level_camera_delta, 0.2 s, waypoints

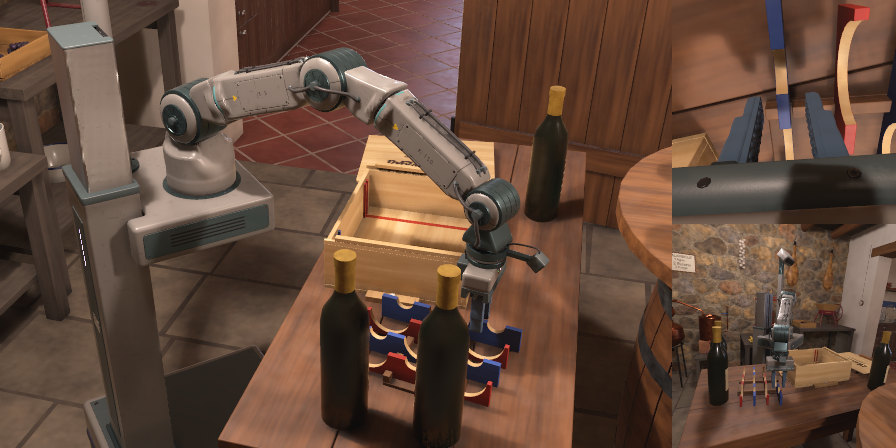R 245 857 1148, 0 100 0, -42 0 -91, 32. Base. Camera 913, 0 50 86, 100 0 0

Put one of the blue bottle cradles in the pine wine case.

R500507500 B500500500
